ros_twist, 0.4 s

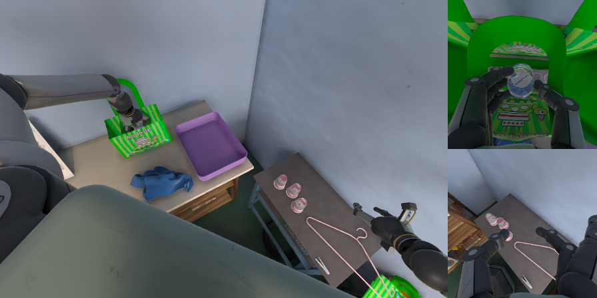R 465 -362 182, 75 12 -65, 16 -99 0, 46, tips 0 -33 145, 23 103 129, 0 31 146, -23 102 129. L 515 653 128, 22 26 -94, 76 -64 0, 41, tips 0 27 145, 23 -23 146, 0 -32 147, -23 -23 146. Base. Head 22 55. Camera 121 28 789, 53 21 -82, 38 -93 0

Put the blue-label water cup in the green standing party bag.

right_twist: {linear: {x: 0.000, y: 0.000, z: 0.000}, angular: {x: 0.00, y: 0.00, z: 0.00}}
right_gripper: {position: 0.046}
right_thumb: {thumb_x: 0.000, thumb_y: 0.000, thumb_z: 0.000}
right_index: {index_x: 0.000, index_y: 0.000, index_z: 0.000}
right_middle: {middle_x: 0.000, middle_y: 0.000, middle_z: 0.000}
right_ring: {ring_x: 0.000, ring_y: 0.000, ring_z: 0.000}
left_twist: {linear: {x: 0.000, y: -0.003, z: -0.018}, angular: {x: 0.00, y: 0.00, z: 0.00}}
left_gripper: {position: 0.026}
left_thumb: {thumb_x: 0.000, thumb_y: 0.000, thumb_z: 0.000}
left_index: {index_x: 0.000, index_y: 0.000, index_z: 0.000}
left_middle: {middle_x: 0.000, middle_y: 0.000, middle_z: 0.000}
left_ring: {ring_x: 0.000, ring_y: 0.000, ring_z: 0.000}
cmd_vel: {linear: {x: 0.000, y: 0.000}, angular: {z: 0.000}}
head: {pan: 0.00, tilt: 0.00}
